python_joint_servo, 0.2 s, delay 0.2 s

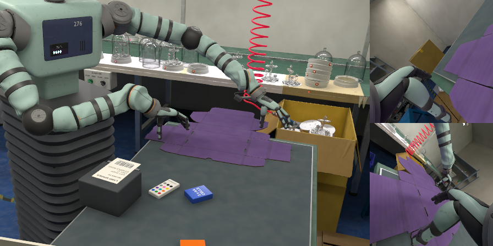R joints 46 7 -56 89 47 -58 24, 414 174 869, 12 23 -97, 41 87 26, 81, tips 12 -10 103, 18 89 104, 3 89 105. L joints 51 66 -65 61 63 -19 41, 630 486 865, 26 2 -96, -96 -10 -26, 81, tips 12 10 103, 18 -88 105, 3 -90 105. Torso joints 281. Base. Camera 1223 -722 1416, -59 70 -39, 75 66 4
right.servo_j([0.807, 0.127, -0.978, 1.558, 0.817, -1.016, 0.423])
right.gripper.move(0.081)
right.move_thumb(0.012, -0.010, 0.103)
right.move_index(0.018, 0.089, 0.104)
right.move_middle(0.003, 0.089, 0.105)
left.servo_j([0.892, 1.149, -1.139, 1.068, 1.099, -0.326, 0.708])
left.gripper.move(0.081)
left.move_thumb(0.012, 0.010, 0.103)
left.move_index(0.018, -0.088, 0.105)
left.move_middle(0.003, -0.090, 0.105)
torso.move(0.281)
base.move(0.000, 0.000, 0.000)

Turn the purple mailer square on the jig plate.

right.servo_j([0.786, 0.122, -0.997, 1.508, 0.800, -0.951, 0.384])
right.move_thumb(0.013, -0.010, 0.103)
right.move_index(0.018, 0.088, 0.104)
left.servo_j([0.882, 1.098, -1.148, 1.002, 1.085, -0.296, 0.681])
left.move_thumb(0.012, 0.010, 0.104)
left.move_index(0.018, -0.089, 0.105)
